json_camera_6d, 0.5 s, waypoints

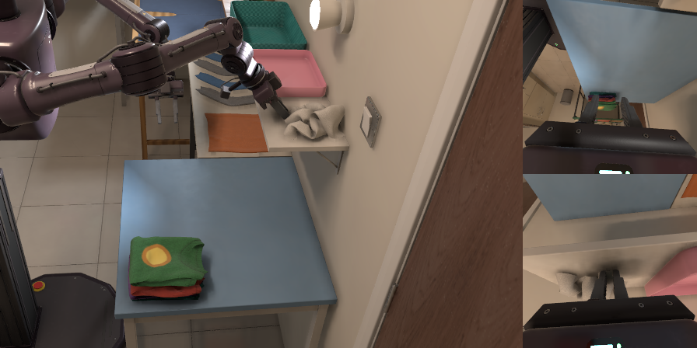R 59 -166 1461, 57 58 59, -14 -63 76, 12. L -299 -174 1746, 8 100 -3, 98 -7 17, 40. Base. Camera 1203, 9 -77 -63
{"right": {"position": [0.059, -0.166, 1.461], "rotation": [-0.810, 0.515, 0.280, -0.142, -0.635, 0.760], "gripper": 0.012}, "left": {"position": [-0.299, -0.174, 1.746], "rotation": [-0.164, 0.043, 0.986, 0.984, -0.069, 0.166], "gripper": 0.040}, "base": [0.000, 0.000, 0.000]}

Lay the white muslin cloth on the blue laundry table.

{"right": {"position": [0.061, -0.157, 1.458], "rotation": [-0.816, 0.509, 0.273, -0.137, -0.630, 0.764], "gripper": 0.002}, "left": {"position": [-0.298, -0.174, 1.746], "rotation": [-0.165, 0.041, 0.985, 0.983, -0.069, 0.168], "gripper": 0.040}, "base": [0.000, 0.000, 0.000]}
